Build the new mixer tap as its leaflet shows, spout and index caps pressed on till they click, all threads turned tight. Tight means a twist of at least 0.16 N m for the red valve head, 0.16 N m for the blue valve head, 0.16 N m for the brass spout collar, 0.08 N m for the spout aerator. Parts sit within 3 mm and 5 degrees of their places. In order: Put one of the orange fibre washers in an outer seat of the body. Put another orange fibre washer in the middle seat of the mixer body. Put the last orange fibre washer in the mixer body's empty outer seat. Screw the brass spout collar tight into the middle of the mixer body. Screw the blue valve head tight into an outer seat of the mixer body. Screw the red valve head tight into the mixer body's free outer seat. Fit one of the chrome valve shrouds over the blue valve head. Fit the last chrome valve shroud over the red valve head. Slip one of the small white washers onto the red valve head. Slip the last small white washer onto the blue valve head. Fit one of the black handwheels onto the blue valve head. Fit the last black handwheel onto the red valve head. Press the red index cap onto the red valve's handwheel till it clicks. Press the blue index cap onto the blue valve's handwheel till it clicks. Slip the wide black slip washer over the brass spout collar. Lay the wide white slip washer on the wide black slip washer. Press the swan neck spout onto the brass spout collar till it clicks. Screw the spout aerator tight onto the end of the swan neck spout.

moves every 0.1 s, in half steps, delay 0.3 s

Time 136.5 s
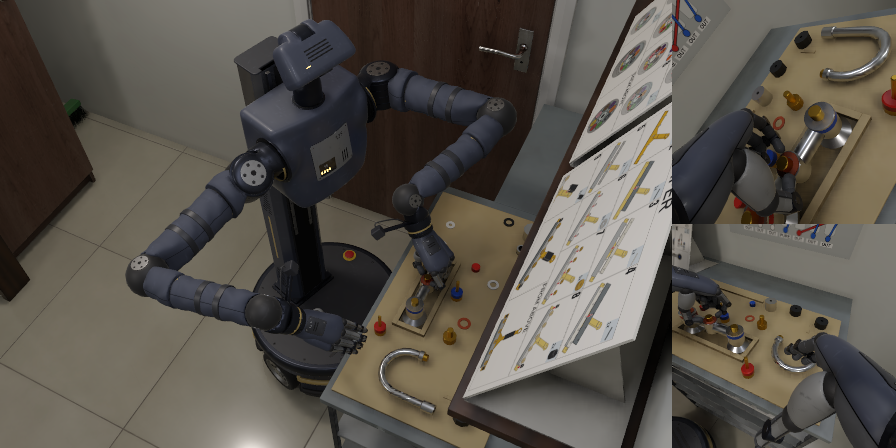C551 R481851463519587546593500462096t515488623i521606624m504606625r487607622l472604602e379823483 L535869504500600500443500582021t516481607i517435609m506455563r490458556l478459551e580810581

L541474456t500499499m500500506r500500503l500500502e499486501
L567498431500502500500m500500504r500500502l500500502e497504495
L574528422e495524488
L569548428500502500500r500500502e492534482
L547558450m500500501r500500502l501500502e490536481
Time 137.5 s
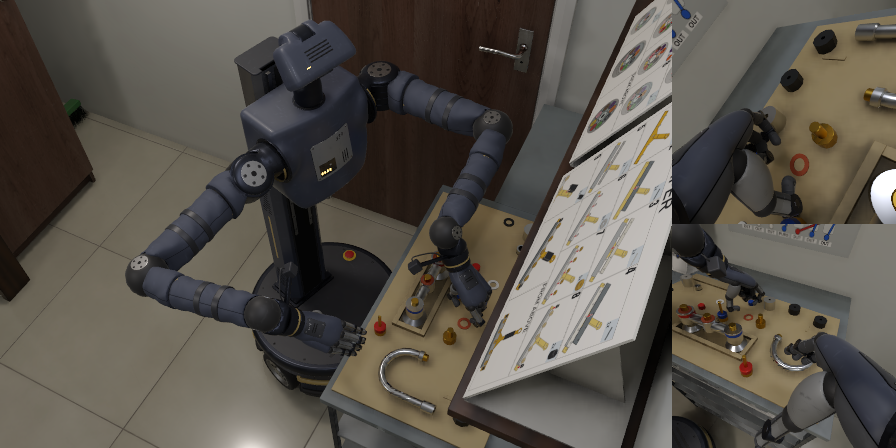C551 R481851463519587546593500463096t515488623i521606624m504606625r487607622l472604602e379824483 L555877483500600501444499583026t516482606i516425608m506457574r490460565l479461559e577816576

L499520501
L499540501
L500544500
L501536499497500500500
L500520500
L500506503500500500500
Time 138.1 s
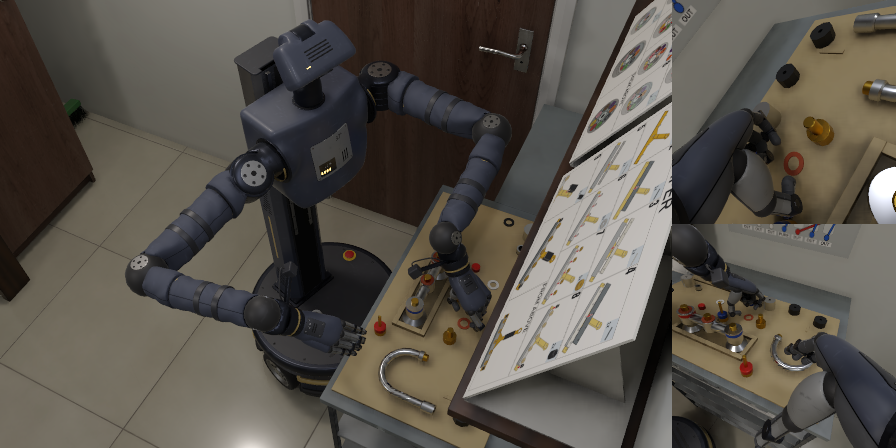C551 R481851463519587546593500463096t515488623i521606624m504606625r487607622l472604602e379824483 L555882483500600500444500583026t516482606i516425608m506457574r490460566l478461559e577820576

hold
Lt501496500i501504500
L500502500i501505500
R500500500 Lt501496500
Li500505500
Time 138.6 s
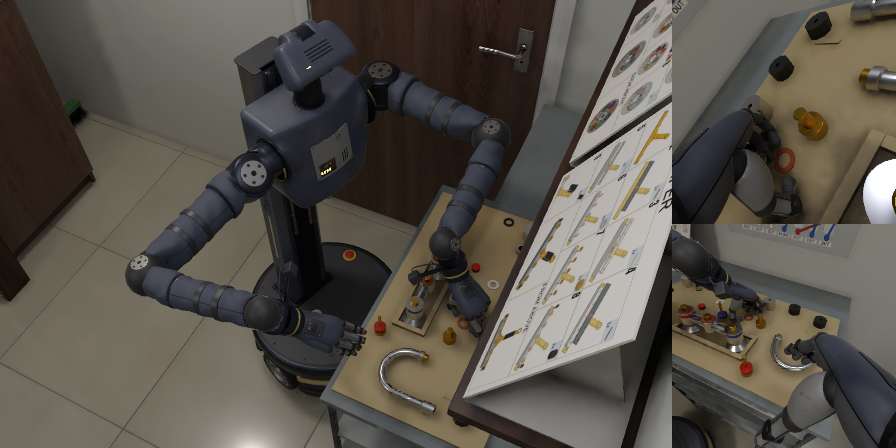C551 R481851463519587546593500463096t515488623i521606624m504606625r487607622l472604602e379824483 L555886483500600499444501583026t516481606i516425607m506457574r490460566l478461559e577822576

Lt500498500i500504500
Li500504501
Lt500503500i501504501
Li501504500
Lt500504500i501505500
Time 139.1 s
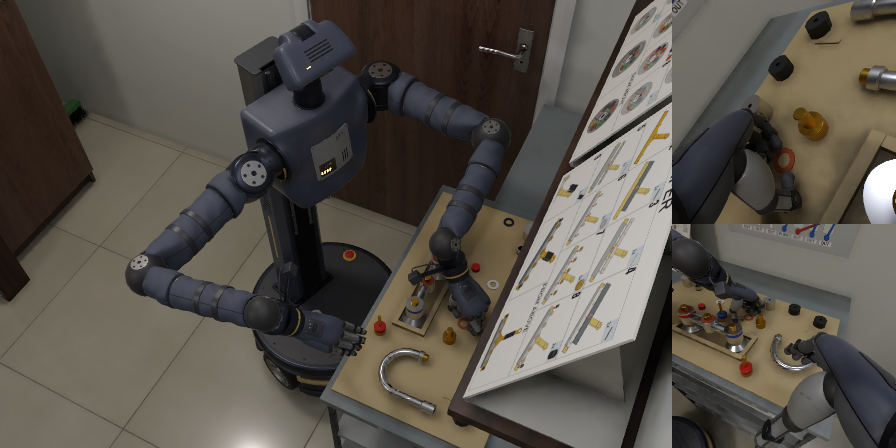C551 R481851463519587546593500463096t515488623i521606624m504606625r487607622l472604602e379824483 L555886483500600500444500583018t517477606i517432607m506457574r490460566l478461559e577822576

Li500505500
hold
Li500504500
Li501504500
Li501504500
Li500504500
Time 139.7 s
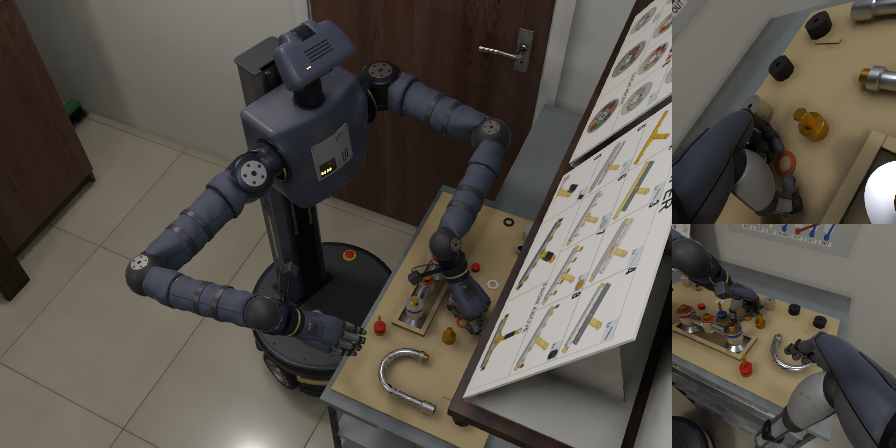C551 R481851463519587546593500463096t515488623i521606624m504606625r487607622l472604602e379824483 L555886483500600500444500583019t517481606i518438607m506457574r490460566l478461559e577822576

Li500504500
Li499500500
Lt500497500i501502499m500500499
Lt500494499i501504498m500500497r500500497l501500498
Lt500493499i501506498
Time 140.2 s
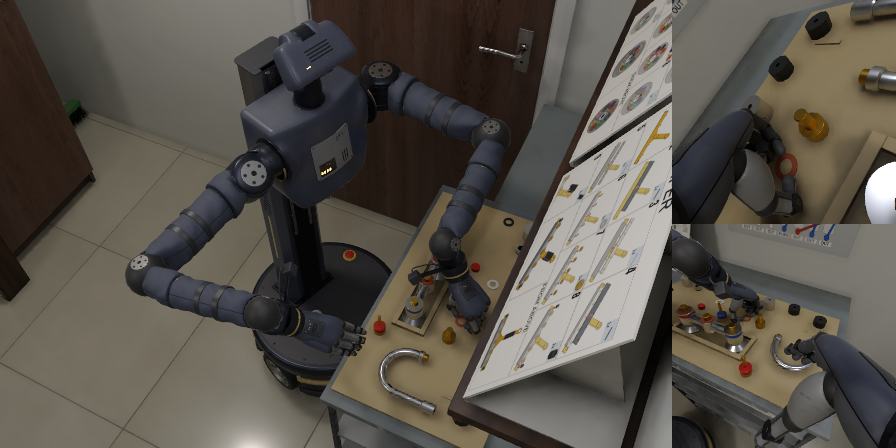C551 R481851463519587546593500463096t515488623i521606624m504606625r487607622l472604602e379824483 L555886483500600499444501583018t517482606i518441608m506457574r490460566l478461559e577822576

Li501507497m500500497l501500497
L503496500t500496498i501507496m500500497r500500497
L504492498m500500497l501500498
L501492499m500500497r500500497l500500498
L500494500
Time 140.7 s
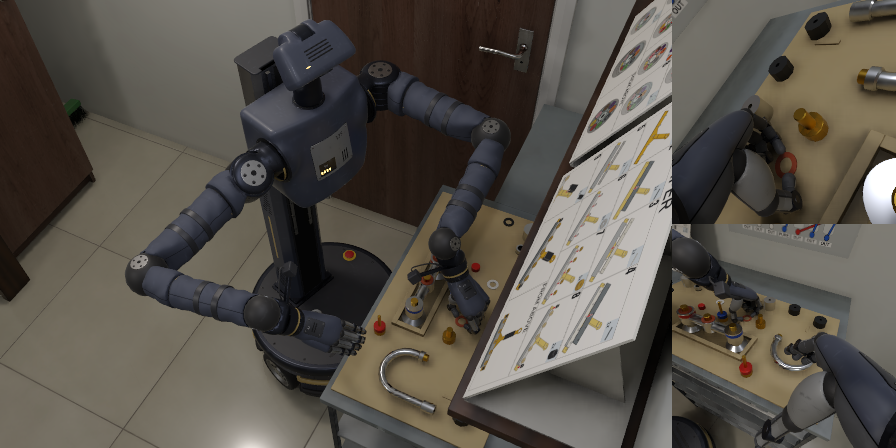C551 R481851463519587546593500463096t515488623i521606624m504606625r487607622l472604602e379824483 L555885484500600500444500583016t517478608i518439609m506457571r490460563l479461557e577821576

Lt499497497m500500497r500500497l500500498
hold
L500496500m500500497r500499497l500499498
L493480502
L483462504e499474499
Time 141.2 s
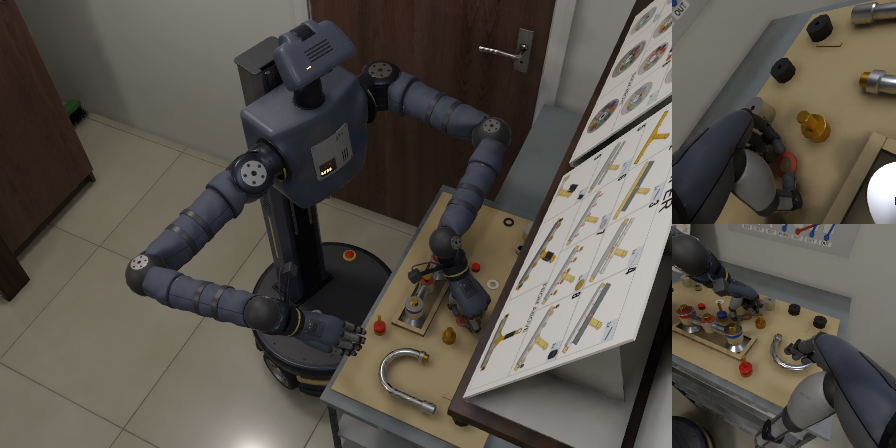C551 R481851463519587546593500463096t515488623i521606624m504606625r487607622l472604602e379824483 L555884483500600500444500583016t517478607i518438609m506457566r491460559l479461554e577821576

L464448508m500499498r499499499l500499499e496462496
L441440512
L427440513
L421444513m500499500r500498499l500499499
L420454515
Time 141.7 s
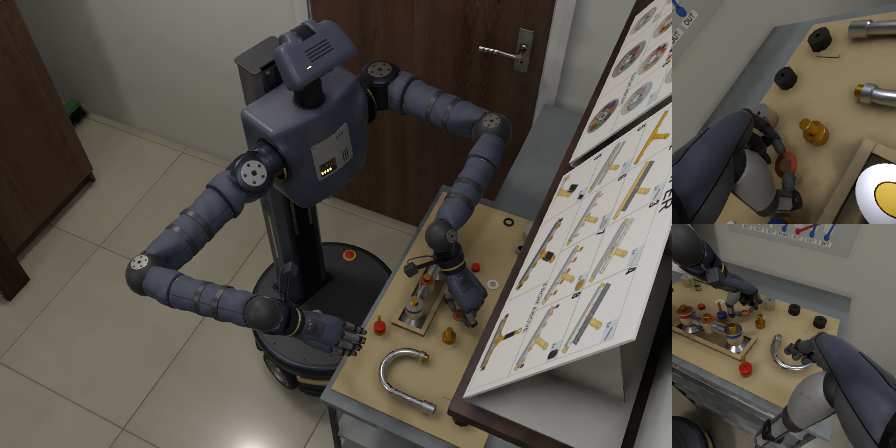C551 R481851463519587546593500463096t515488623i521606624m504606625r487607622l472604602e379824483 L549875485500600499444501583016t517478607i518438609m506456563r490459557l478459552e576814575

L427468516
L445490510e481484483
L465508506
L485510502
L496504502
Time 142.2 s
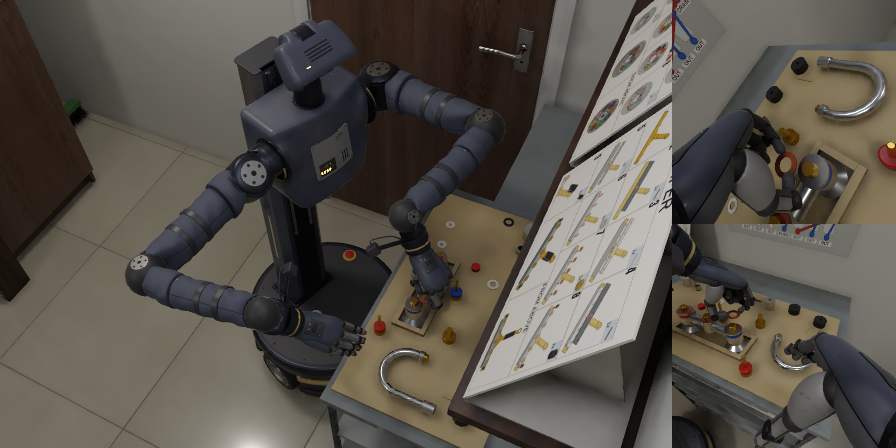C551 R481851463519587546593500463096t515488623i521606624m504606625r487607622l472604602e379824483 L528863488500600499444501583017t517478607i518438609m506455563r490457556l478458551e570808569

hold
hold
L502502494
L504504490
L501506493
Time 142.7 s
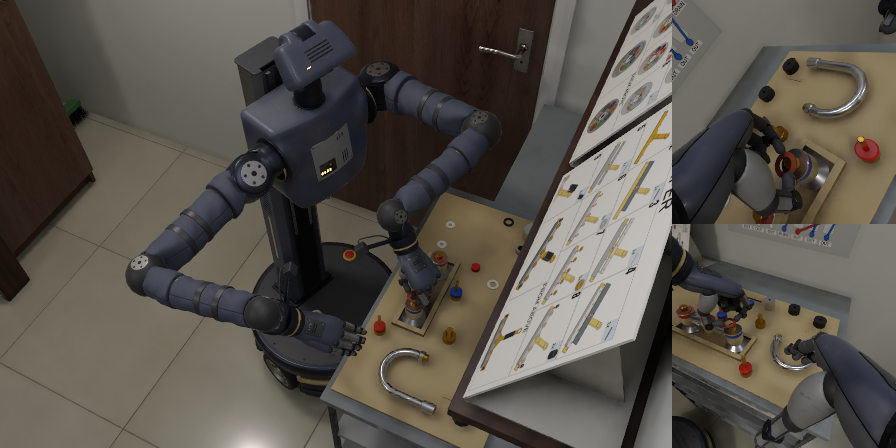C551 R481851463519587546593500463096t515488623i521606624m504606625r487607622l472604602e379824483 L526865489500600500444500583017t517478607i518438609m506455563r490457556l478458551e569808568

L500508497
L500512500
L499518501
L499518501
L500512500
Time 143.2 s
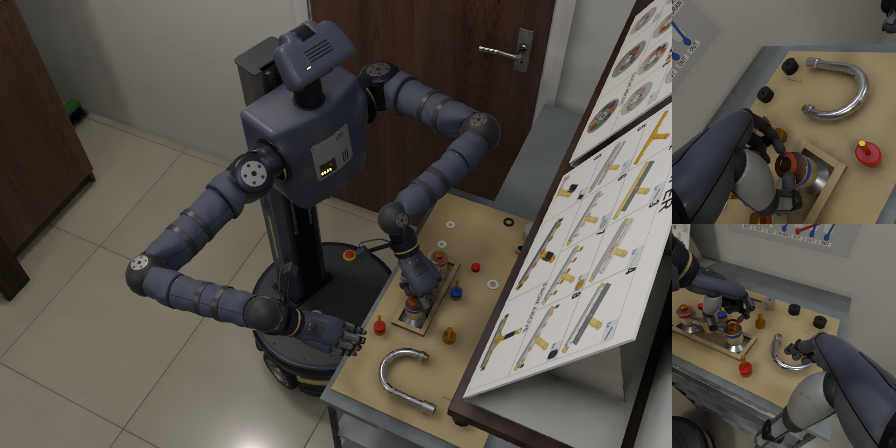C551 R481851463519587546593500463096t515488623i521606624m504606625r487607622l472604602e379824483 L526867487500600500444500583017t517478607i518438609m506455563r490457556l478458551e568809567

L500506500
hold
hold
hold
hold
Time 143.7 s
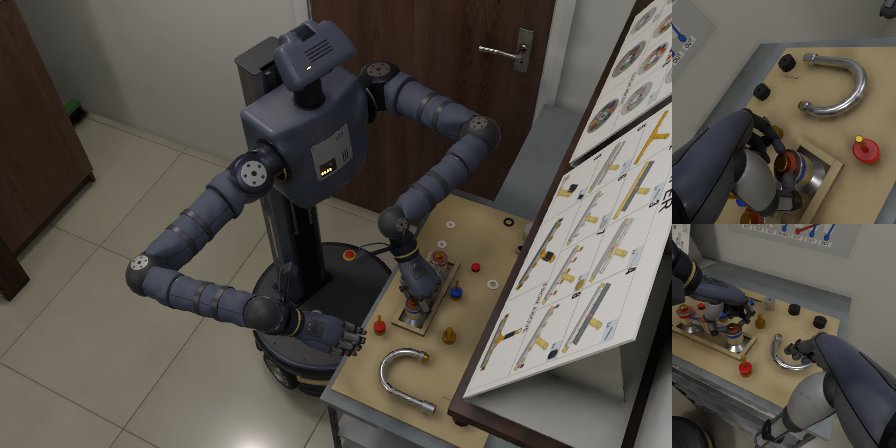C551 R481851463519587546593500463096t515488623i521606624m504606625r487607622l472604602e379824483 L526870487500600500444500583017t517478607i518438609m506455563r490457556l478458551e568811567

Ri501500500r500492501l500499501 Lt498497498
Ri502500500m501500500r500462496l502480507
Rm502500500r502437471l505448499
Ri502500500m502500500r502445450l507437472
Rr502471450l505456452
Rr501494471l502485459
Rl500500480
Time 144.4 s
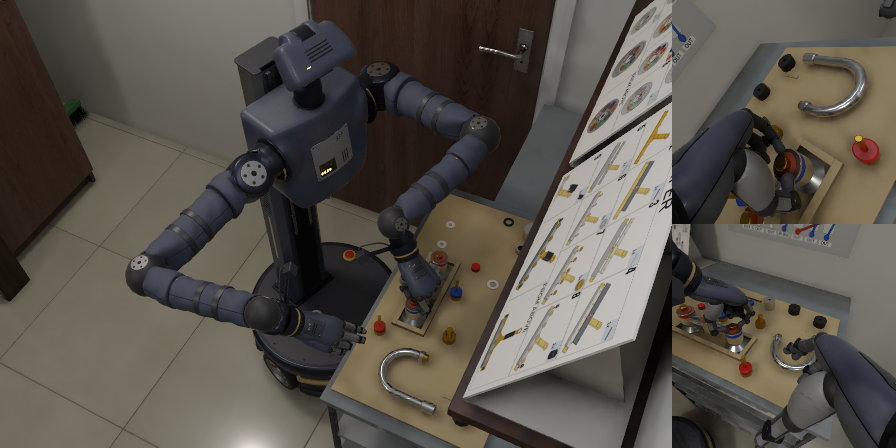C551 R481851463519587546593500463096t515488623i523606624m506606625r489546596l476554602e379824483 L526870487500600500444500583017t516478607i518438608m506455563r490457556l478458551e568811567

Rr501501497
Rl501500498 Lt500498499i501504498
L501498501t501500500i500501500
R507502501t500508501i500489501m500492500 L501498501500498500500t500502500i500498500
R519504503496498502500t500512501i500485501m500488500 L500498500t499503500i499497500
R532508507493498502500t500512501i500486500m500488500 L500498500500498500500t499505500i499494500m500500501
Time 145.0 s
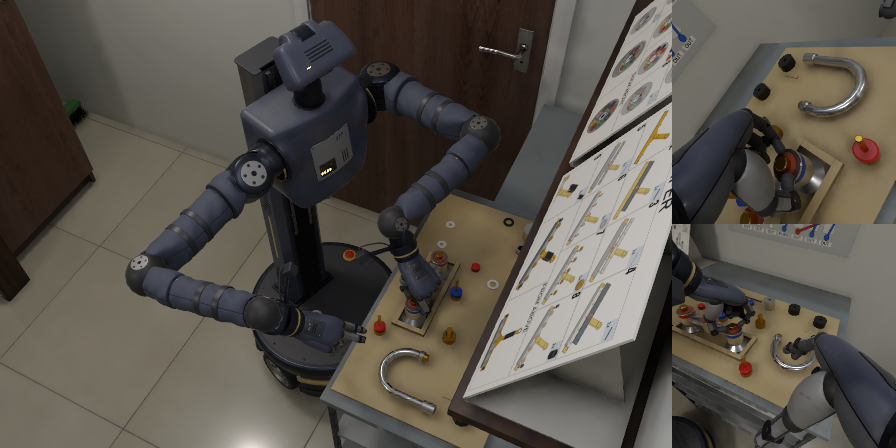C551 R481851463519587546593500463096t515488623i524605624m506606625r490540566l479539560e379824483 L526870487500600500444500583017t516478607i518438609m506455563r490457556l478458551e568811567

R544510507492498503500t500512500i500489500m500488500 Lt499505500i498488499m500501505r500501502l500501501
R556512509488498505500t500513500i500488500m500488500 L502488504t501502499i499490499m500502507r500502506l501502505
R564516512485498505500t500513500i500488500m500488500 L508470509499500501500t501498499m500502508r500502504l500502504
R569518513485498505500t500512500i500495500m500488500 L525460530498504506500m500500506r500502507l501502506
R572516513485498505500t500504500i500496500m500495500 L546462557495508512500m500500504e561486573
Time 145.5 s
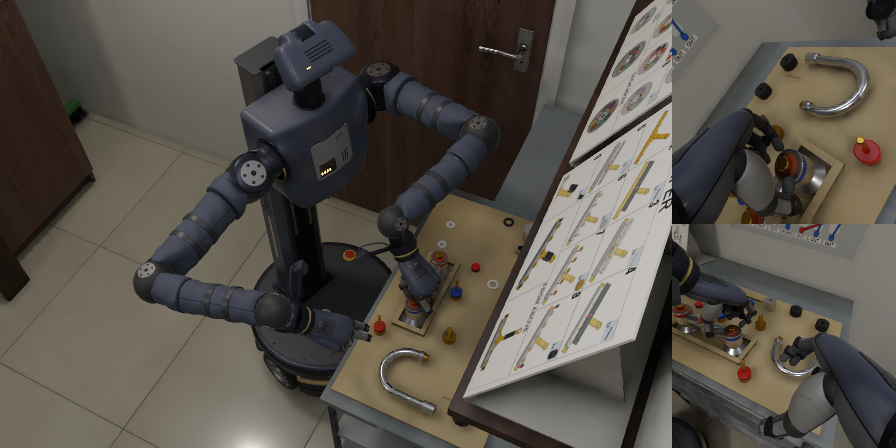C551 R489853464516589542593500464071t515503624i524587625m506591625r491541566l479539560e387830478 L526869488500600500443500582026t515484607i517429608m506456566r490457557l478458551e568810567

R575516515483496504500t500503500m500495500 L563470580492510515500t500499500r500501505l501501504e580492608
R575518515482496505500t500499500i500499500m500499500 L572474590493510517500r500500502
R573518514483498507500t500509499i499495499m500494499r500500499l500500499 L574478592493512517500m500500501
R573518511485498505500t500502500i500499500m500499500r499500500l500501500 L574482592493512517500r500500501
R573518511483498504500t500509499i500495500m500495499r500500499l500500499 L572486593493512517500e539518652
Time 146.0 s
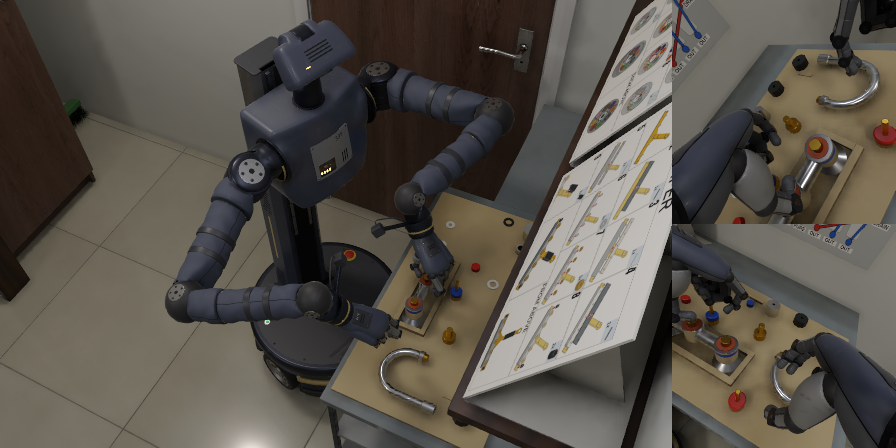C551 R510859468510596527594499467047t515515624i524577625m506578625r491541566l479539560e406837471 L539859504490599495449499586025t516481606i516425608m506457573r490460565l479461559e584808589

R572518513482496505500t500498500i500502500m500501500r500499500l500500501 L572488593493512517500e522518653
R570518514483496504500 L572488593494512519500e507516653
R569520513485498505500r500500501 L575490593494512519500
R563518510485498505500 L575488590493512517500
R557514511486498504500 L574490592494512516500
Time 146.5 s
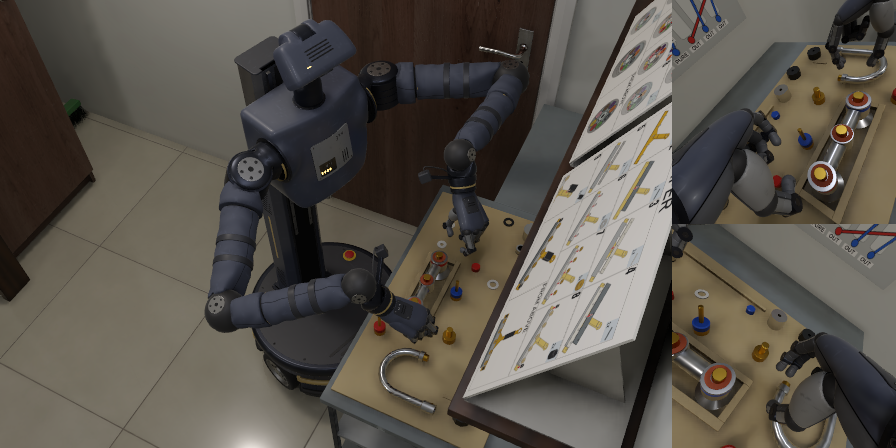C551 R528864470505599514595500470039t515521624i523574625m506574625r490540566l479539560e427840468 L556855526475596490458499591025t516481606i516425608m506457574r490460566l479461559e593814631

R549512508489498504500l500500499e550494504 L571492589494512516500
R539510508492498503500 L566494582494512516500
R526506504494500500500 L555494570494510513500
L543496554495508509500
L526496534498506506500
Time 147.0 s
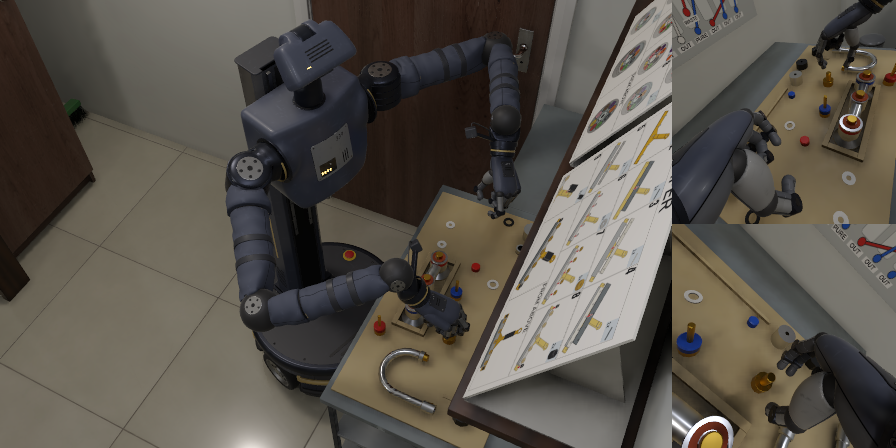C551 R543868472500600502596501472043t515518624i523576625m506576625r490540566l479539560e443840469 L575852551458590487468499595025t516481606i516425608m506457574r490460566l479461559e585819662

L509498514
hold
hold
hold
R500526503500498500500 L500500500
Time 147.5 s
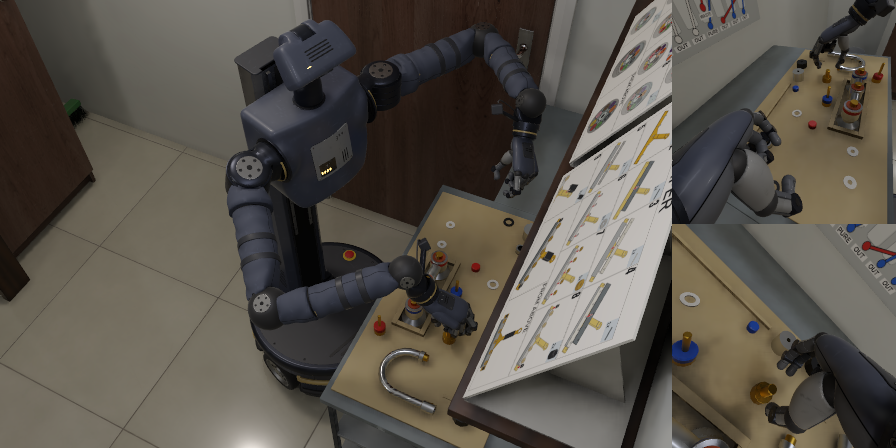C551 R545869473500600500596500472043t515518624i523576625m506576625r490540566l478539559e444840470 L583851561452587486473500596025t516481606i516425608m506457574r490460566l479461559e582819668

R500552503
R499558501
R500546500499500499500
R500526500
hold
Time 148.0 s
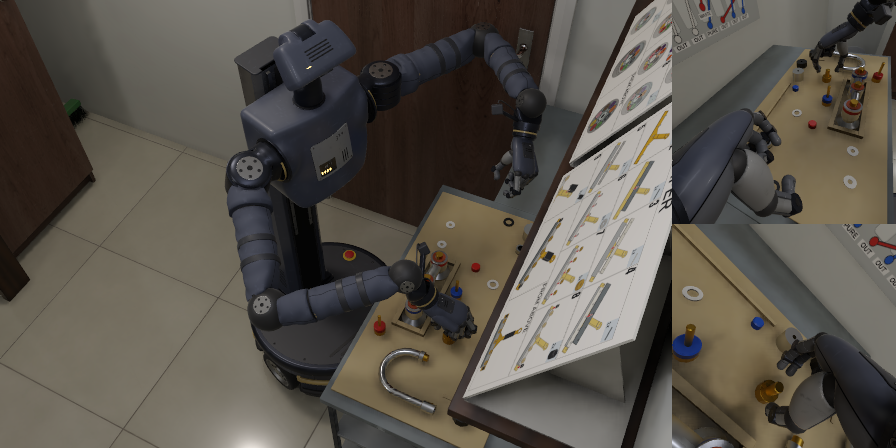C551 R545876473500600500596500473043t515518624i523577625m506576625r490540566l478539559e443844471 L583852561452587486473500596025t516481606i516425608m506457574r490460566l479461559e582819668

hold
Rt500504500i500497500m500497500
Rt500505500i500496500m500496500
Rm500496500
Rt500504500i500496500m500496500
Ri500496500m500496500
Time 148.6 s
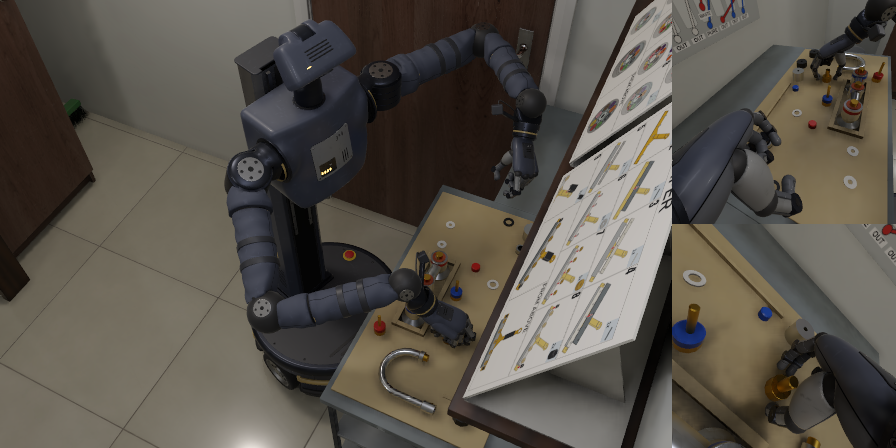C551 R546881473500600500596500473041t515519624i523575625m506574625r490540566l478539559e443846471 L583852561452587486473500596025t516481606i516425608m506457574r490460566l479461559e582819668

Rt500503500m500496500
Rt500503500i500496500m500496500
Rt500503500m500496500
Rt500501500i500497500m500496500
Rt500499500i500501500m501500500
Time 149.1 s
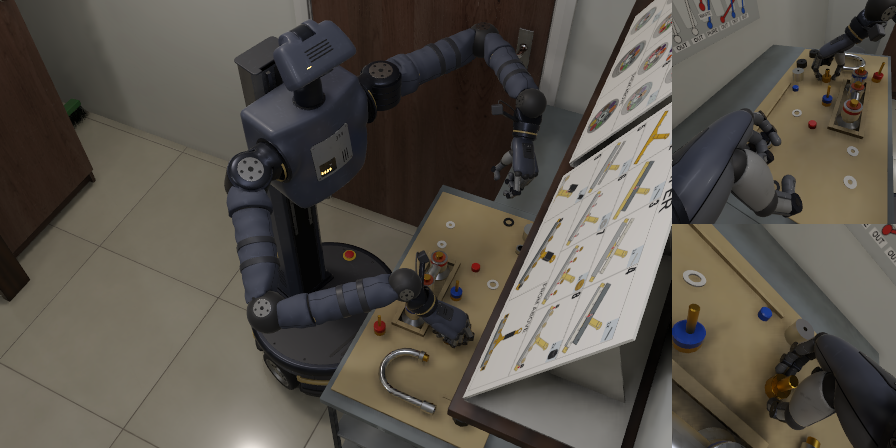C551 R545881473500600500596500473030t515524624i523569625m506568625r490540566l478539559e443846471 L583852561452587486473500596025t516481606i516425608m506457574r490460566l479461559e582819668

Rt500507499i500498500m500498499r500500499
Rt501515497i500495499m500495498r500500497l501500498
Rt501520495i499492498m499492497
Rt501517495r500500497l501501497
Rt501517495i499490497m500490496r500500497
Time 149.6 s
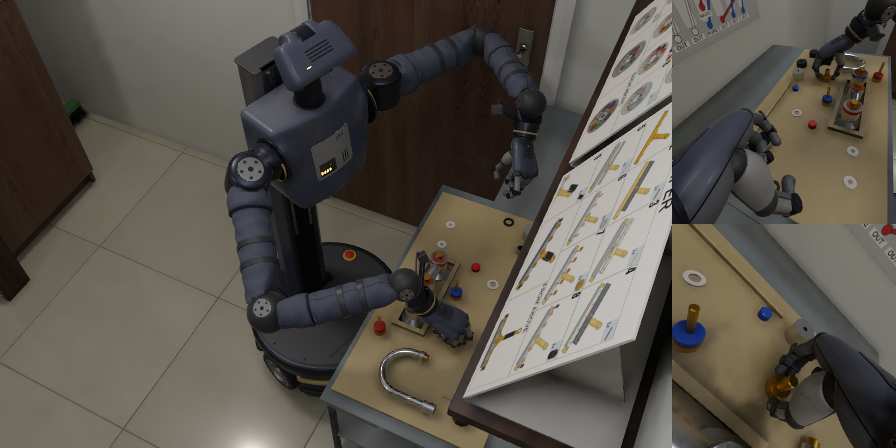C551 R545881473500600500596500473026t515526624i524567625m506567625r490540565l479539559e443846471 L583852561452587486473500596025t516481606i516425608m506457574r490460566l479461559e582819668

Rm500490497l501500498
Rr500500497l500500498
R499496501500498500500r500500497l500500498
R498476506500488500500
R495454514500474500500i498491498r500501497l500501498
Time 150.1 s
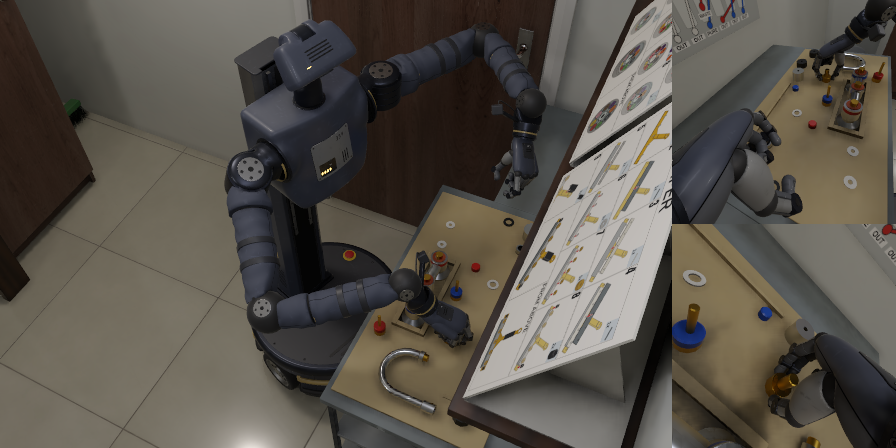C551 R545881473500600500596500473024t515527624i524567625m506566625r491540561l479540555e443846471 L583852561452587486473500596025t516481606i516425608m506457574r490460566l479461559e582819668

R488444532499448501500
R483444546499424501500
R483450552500412500500r499501498l500501498
R482458554501408501500
R481464555501406501500
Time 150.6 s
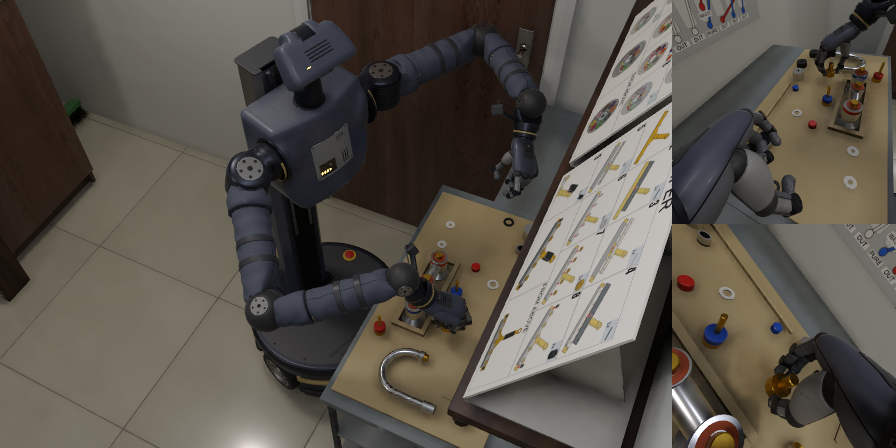C551 R543870479500600499600500509024t515527624i523567625m506566625r491541558l479541553e443841469 L583852561452587486473500596025t516481606i516425608m506457574r490460566l479461559e582819668

R482466554501406501500
R482470556501406501500r500502499
R482474556501408501500e559482515
R483482552500412500500e562480517
R483490546500418500500e557488521
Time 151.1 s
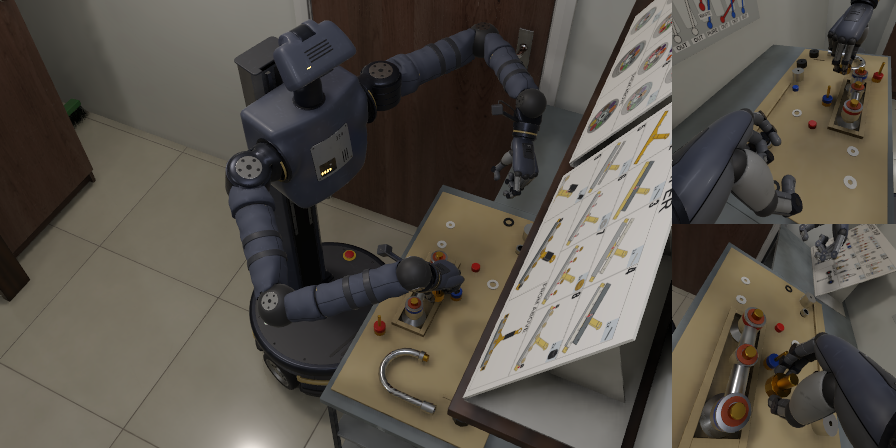C551 R538859495500600499550501587024t515527624i523567625m506566625r490543556l478542551e453838471 L583852561452587486473500596025t516481606i516425608m506457574r490460566l479461559e582819668

R487504536501438501500e544494517
R492516525500458503500e525496511
R495514512500478503500e512496505
R497504503500494500500
hold
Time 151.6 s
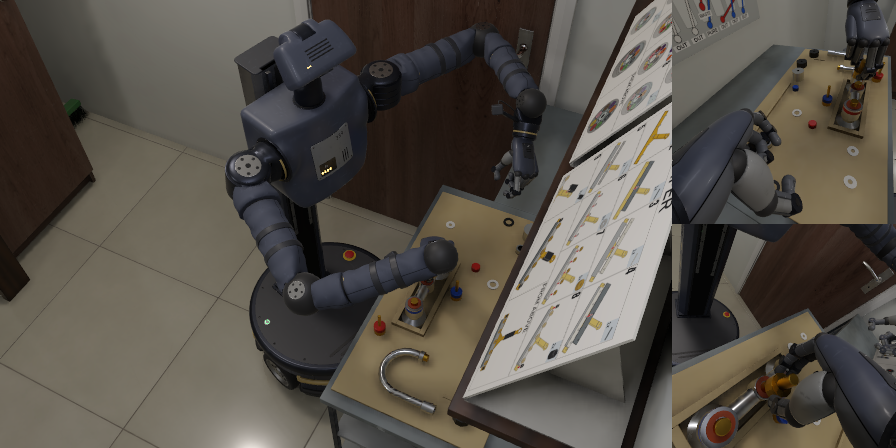C551 R534859505500600500495500600024t515527624i523567625m506566625r490543555l478542551e465835475 L583852561452587486473500596025t516481606i516425608m506457574r490460566l479461559e582819668

hold
R500506500501500501500
R503512500502500504500
R503516500
R500516500
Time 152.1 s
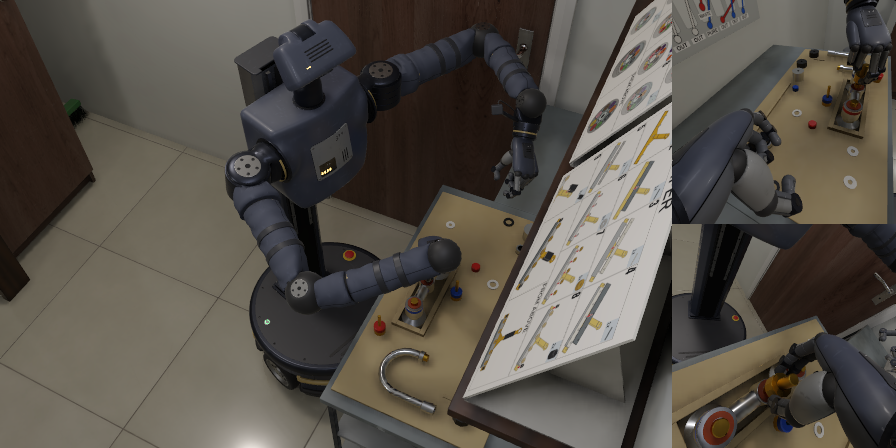C551 R534860505500600500493500600024t515527624i523567625m506566625r490543555l478542551e466835475 L583852561452587486473500596025t516481606i516425608m506457574r490460566l479461559e582819668

R499510499
hold
R500500500
hold
R500500500500508500500
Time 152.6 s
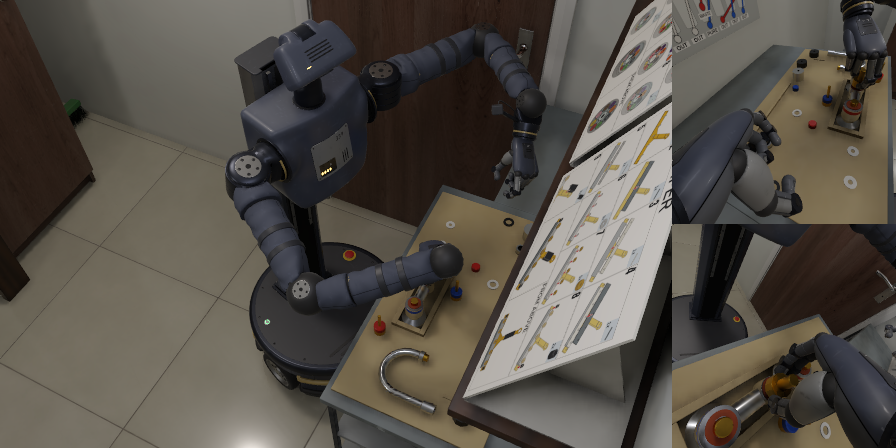C551 R534863505498600500493499600024t515527624i523566625m506565625r490543555l478542551e466836476 L583852561452587486473500596025t516481606i516425608m506457574r490460566l479461559e582819668

R500500500500546500500
R499500499500588500500
R497500500500606500500e409510470
R497502500500608500500
R497500500501606499500
R497500500501602499500
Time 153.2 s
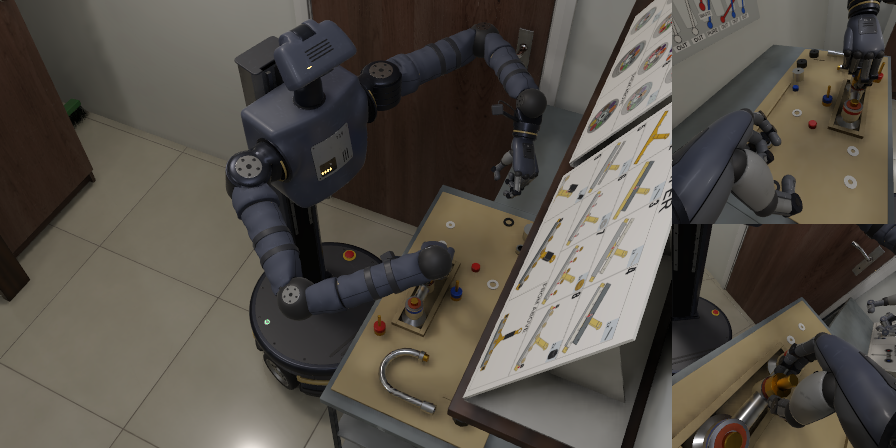C551 R534864505498600501536500593024t515527624i524566625m506565625r490543555l478542551e453839471 L583852561452587486473500596025t516481606i516425608m506457574r490460566l479461559e582819668

R499502501500598500500e463500494
R499502501500598500500t502516496i499492498m500492497
R499502501500602500500
R499502501499604501500
R499502501499606501500
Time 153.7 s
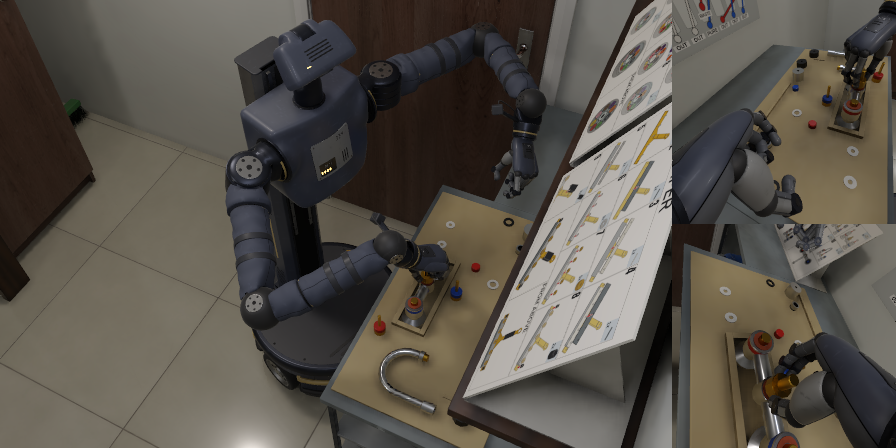C551 R534864505500600502597499524024t514527624i523566625m506565625r490543555l478542551e440839468 L583852561452587486473500596025t516481606i516425608m506457574r490460566l479461559e582819668

R499502501499608501500
R499502504500610503500e598472522
R500502503500610503500e599432524
R500502503499610504500e594400527
R500502503499608504500e586372536 Le500502503
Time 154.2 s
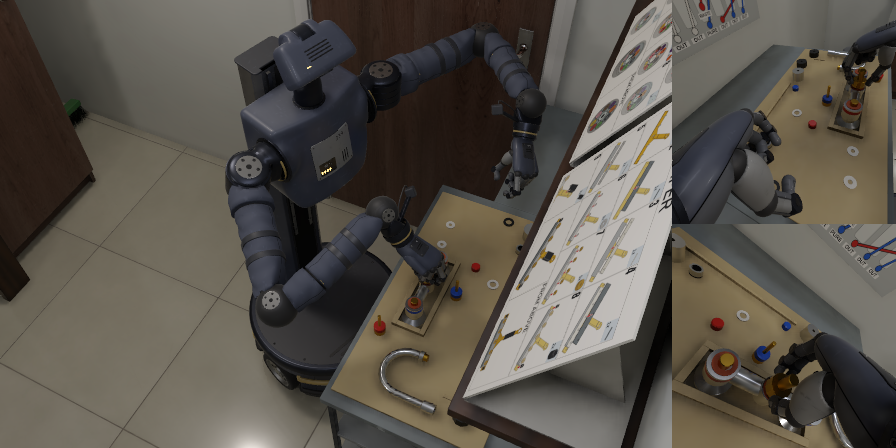C551 R534864505503600502574499433024t514527624i524566625m506566625r490543555l478542551e457836472 L583852561452587486473500596025t516481606i516425608m506457574r490460566l479461559e582819668

R500502503497606503500t504516496m500491497e578372545
R499500501499608504500e569396555
R500500500500610503500e557422556
R500500500500612503500e547446552
R501500501500590503500t501509498i499495499m500495498e534448546
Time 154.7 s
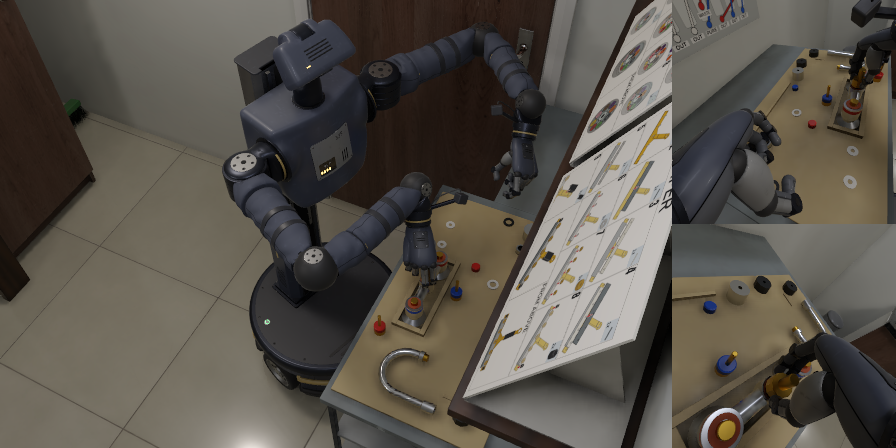C551 R534864506502600499473500404024t515527624i524567625m506566625r490543555l478542551e478807482 L583852561452587486473500596025t516481606i516425608m506457574r490460566l479461559e582819668

R501500501501546501500t500501500i500499500m500499500e517460529
R500500500t499499500i500501500m500502500
R500500500500500500500t500497500i500502500m500503500
Rt500497500i500504500m500504500
Rt500494500i500506500m500506500r500499502l500499501
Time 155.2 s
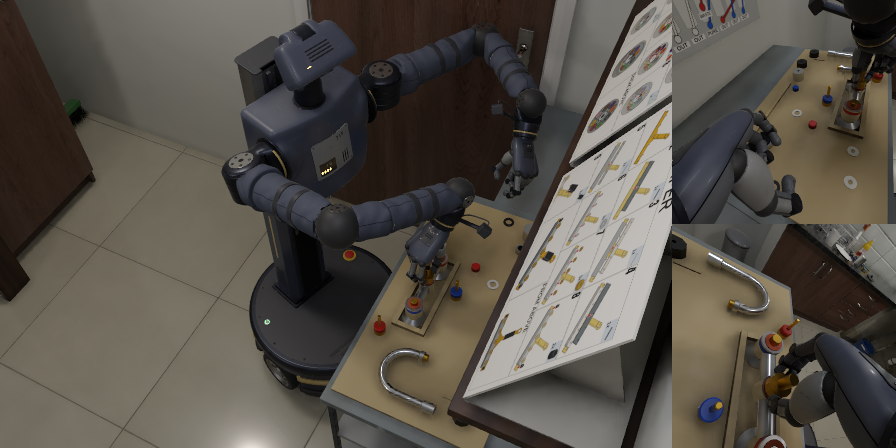C551 R534864506500600498422499438026t516526624i524568626m506567625r490543555l478542551e485796491 L583852561452587486473500596025t516481606i516425608m506457574r490460566l479461559e582819668

Rt500495500r500498504l500499503
Ri500502500r500496505l501498504
R499500499r500498506l501499505
R497500497503500500500l500499503e496488502
R496498496504492501500l500500502e493482502
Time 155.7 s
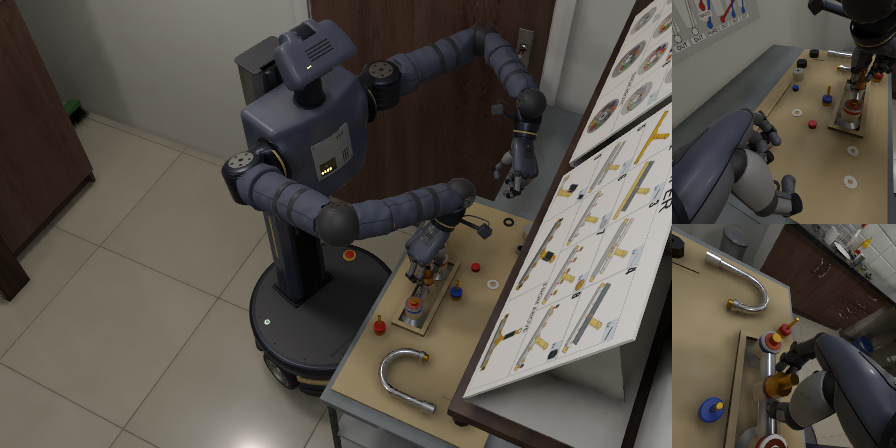C551 R534864506500600498422499437038t515520624i524574626m506573625r490542558l478541553e485796491 L583852561452587486473500596025t516481606i516425608m506457574r490460566l479461559e582819668

R497498497501452501500r500500502l500500502
R499500499500412500500r500500502
R500498500500394500500r500500502e457472476
R500498500500390500500r500500502l500500502
R500500500500388500500e434476463
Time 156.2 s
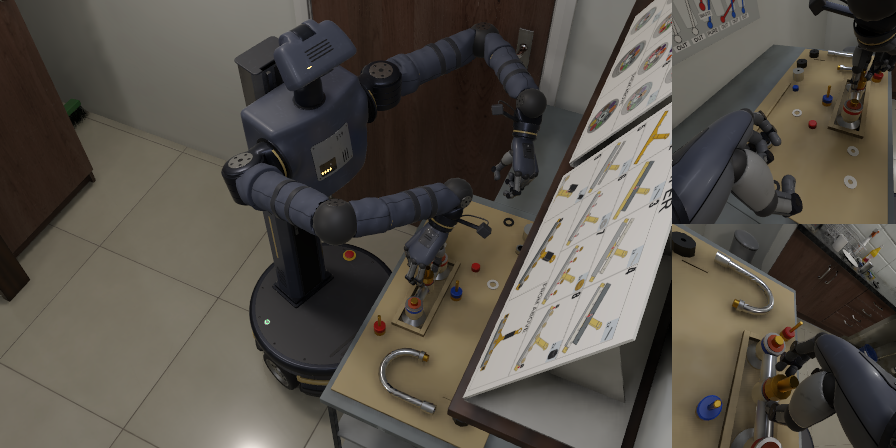C551 R534864505500600500440500420039t515520624i524574626m506574625r490540564l478539557e481792490 L583852561452587486473500596025t516481606i516425608m506457574r490460566l479461559e582819668

R500500500500388500500
R500500500500388500500e411498453
R500500500500388500500l501500500
R500500500501390499500e401518455
R500500500503394500500
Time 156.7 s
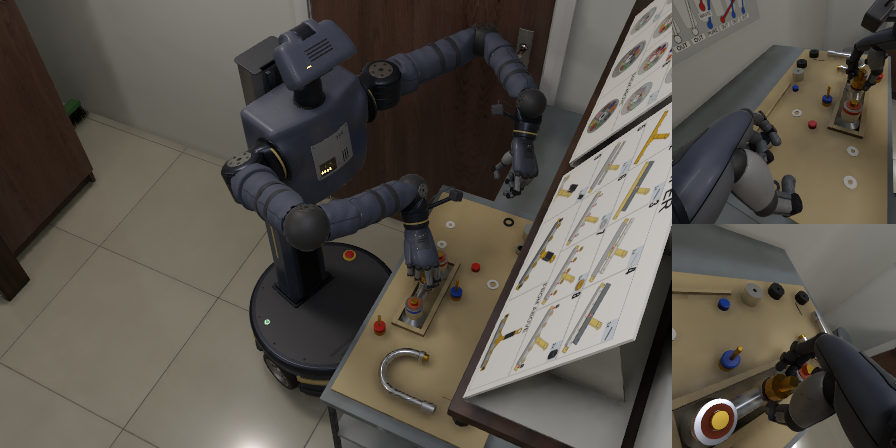C551 R534864505500600500548500412039t515520624i524574626m506574625r490540566l478539560e463788479 L583852561452587486473500596025t516481606i516425608m506457574r490460566l479461559e582819668

R500500500501406499500
R501500499501420499500e448514486
R501500499500428500500
R501498499500430500500
R500498500501432499500
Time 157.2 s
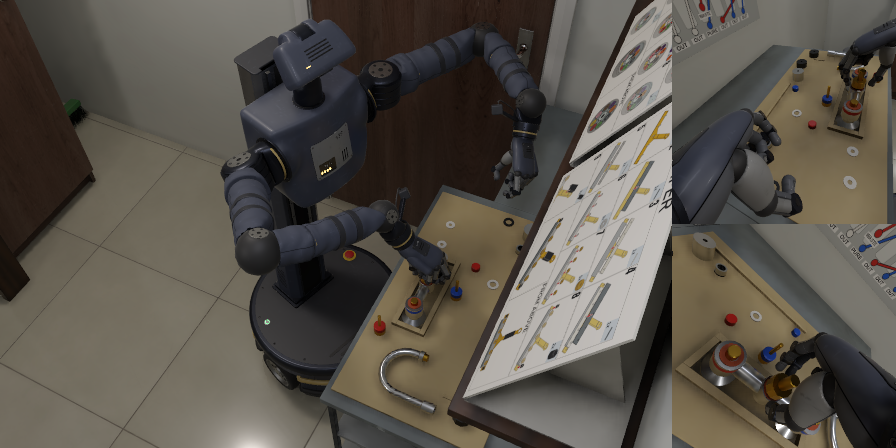C551 R534864506500600500598500479039t515520624i524574626m506574625r490540566l479539560e442792471 L583852561452587486473500596025t516481606i516425608m506457574r490460566l479461559e582819668

R501500499501434499500e495564482
R500502497500430500500e507598480
R499502499500418500500e523614486
R499500499500410500500t500504500i500496500m500497500e545604497
R499500501499400499500t500505500i500494500m500495500
